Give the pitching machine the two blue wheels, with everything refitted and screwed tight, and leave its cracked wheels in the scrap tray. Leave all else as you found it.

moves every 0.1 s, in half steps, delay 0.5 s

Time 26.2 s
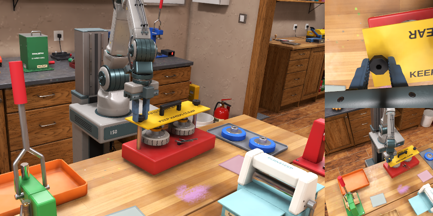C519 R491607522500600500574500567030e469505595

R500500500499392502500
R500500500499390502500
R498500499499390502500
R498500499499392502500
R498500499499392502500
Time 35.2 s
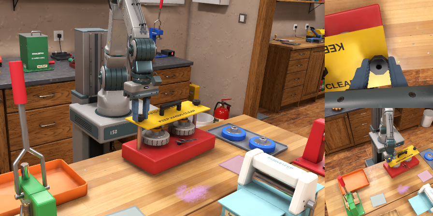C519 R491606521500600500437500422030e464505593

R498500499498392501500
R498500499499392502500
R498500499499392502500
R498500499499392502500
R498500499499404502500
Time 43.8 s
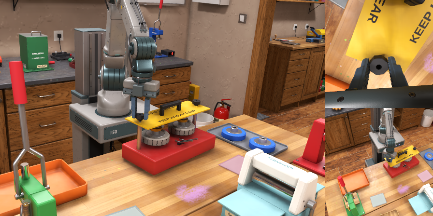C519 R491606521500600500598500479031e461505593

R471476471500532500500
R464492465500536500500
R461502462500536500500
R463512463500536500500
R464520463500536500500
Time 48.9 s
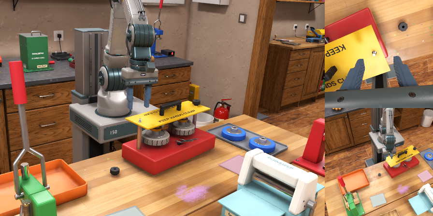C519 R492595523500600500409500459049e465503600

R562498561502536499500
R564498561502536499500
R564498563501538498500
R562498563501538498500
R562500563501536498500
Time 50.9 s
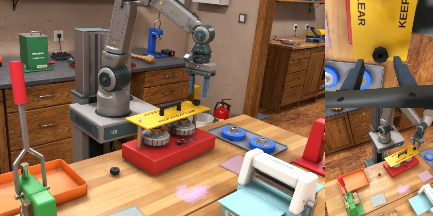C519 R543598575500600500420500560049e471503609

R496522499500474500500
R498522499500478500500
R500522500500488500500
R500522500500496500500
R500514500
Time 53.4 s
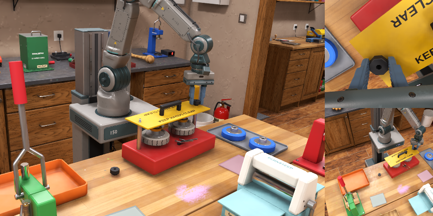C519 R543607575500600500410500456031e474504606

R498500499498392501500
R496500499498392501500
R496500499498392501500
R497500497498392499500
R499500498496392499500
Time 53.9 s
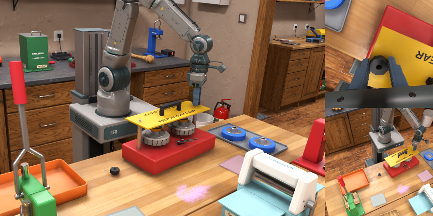C519 R543607575501600501490501400031e474504605

R499500498496392499500
R499500498496392499500
R499500498498392499500
R499500498498392499500
R499500498498398499500
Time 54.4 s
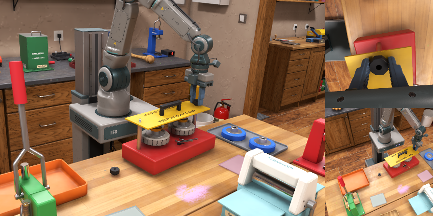C519 R543607575500600501579501439031e473504604

R499500498498418499500
R499500498499444498500
R499500498499472498500
hold
R499500498500498500500
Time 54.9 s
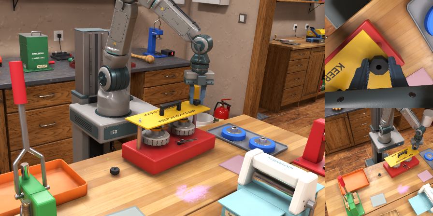C519 R543607575500600501594500535031e473504603

hold
hold
R499500498500502500510
hold
R500500500500508500500
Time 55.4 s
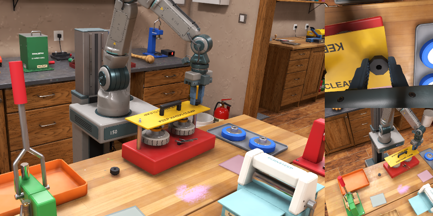C519 R542607575500600500575500566031e472504603

R502500501500546500500
R500498500501586498500
R500500500501606498500
R500500500500608500500
R500500500502608501500
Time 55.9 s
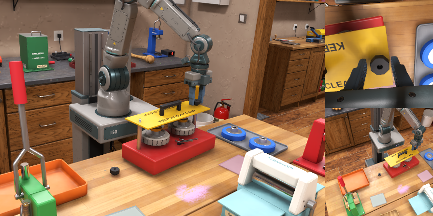C519 R542607574500600500576500565041e472504603

R500500500502608501500
R500500500500608500500
R500500500500610500500
R500500500501610498500
R500498500502608499500
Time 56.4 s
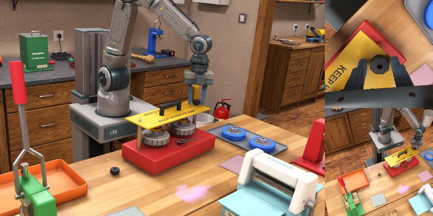C519 R542607575500600500599500488041e473504604

R500498500502608501500
R500500500500608500500
R500502500500608500500
R500500500502608501500
R500500500502610501500
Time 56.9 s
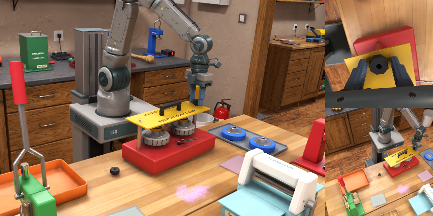C519 R542607575501600500541500409041e473503605

R500500500500610500500
R498500499501608498500
R500500500501608498500
R500500500502608501500
R500498500502608501500
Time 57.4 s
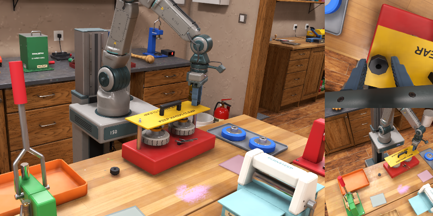C519 R543607575500600500443500418041e474504606

R500500500500608500500
R500500500500608500500
R500500500501608498500
R500500500501610498500
R498500499500610500500
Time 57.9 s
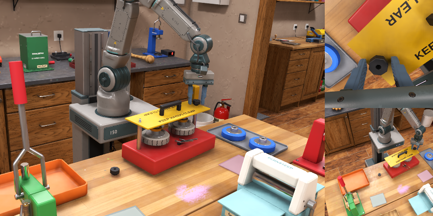C519 R542607575500600501400500506041e474504607

R500500500500604500500
R500500500500582500500
R500500500500556500500
R500500500500528500500
hold
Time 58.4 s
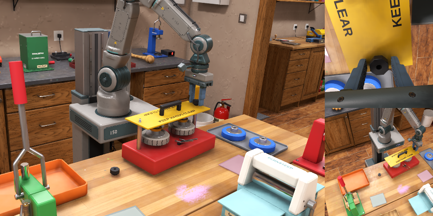C519 R542607575500600500453500588041e475503608

hold
R500498500500500500460
hold
hold
hold
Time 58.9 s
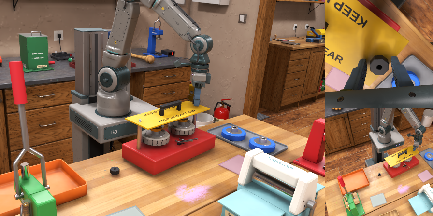C519 R542607575500600500507500600041e475503608

R498500499500492500500
R498500499500454500500
R498500499500414500500
R498500499500396500500
R498500499500392500500
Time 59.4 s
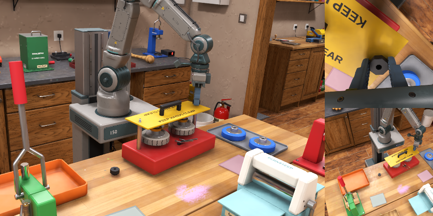C519 R542607575500600500507500600030e475503608

R498500499500392500500
R498500499500392500500
R498500499498390499500
R498500499498390499500
R498500499498392499500
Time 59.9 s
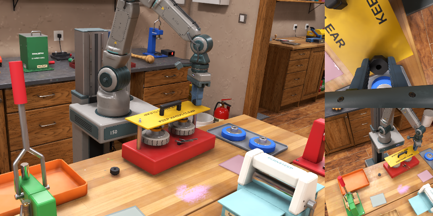C519 R543607575500600500446500584030e474503608

R498500499498392499500
R498500499498392499500
R498500499498390499500
R498500499498390499500
R498500499498392499500
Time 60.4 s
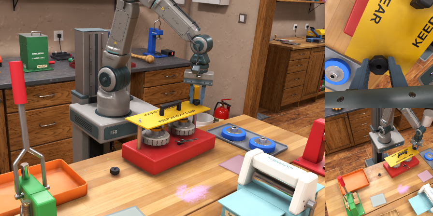C519 R543607575500600501400500498030e474503607

R498500499498392499500
R498500499498392499500
R498500499498392501500
R498500499498390501500
R498500499498390501500
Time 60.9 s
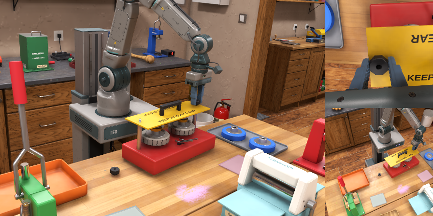C519 R543607575500600501450501413030e474503606

R499500498498392499500
R499500498496392499500
R499500498496392499500
R499500498496390499500
R499500498496390499500
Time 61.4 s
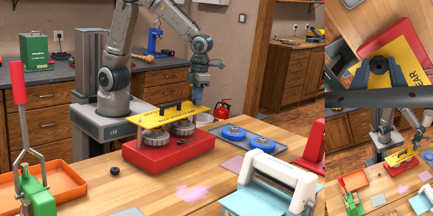C519 R543607575500600501548501412030e473504605

R499500498498392499500
R499498498499396498500
R499500498499418498500
R499500498499444498500
R499500498499470498500
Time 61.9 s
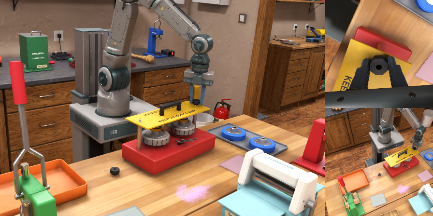C519 R543607575500600501600500495030e473504604

hold
hold
R498500499500500500500
hold
hold
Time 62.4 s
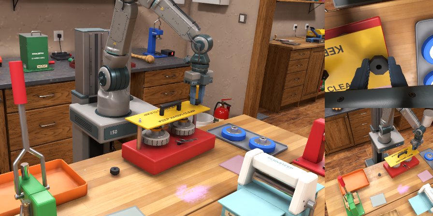C519 R543607575500600500576500565030e473504604

hold
R498500499500502500511
hold
R500500500500504500500
R502500501501538498500
R501500498501582498500
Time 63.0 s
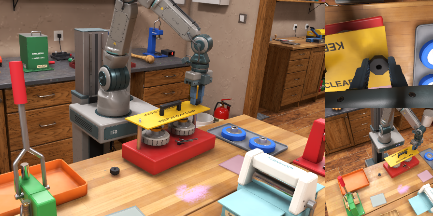C519 R543607575500600500575500566030e473504604

R499498498500604500500
R500498500500608500500
R500500500500608500500
R499500502502608501500
R500500500502608499500
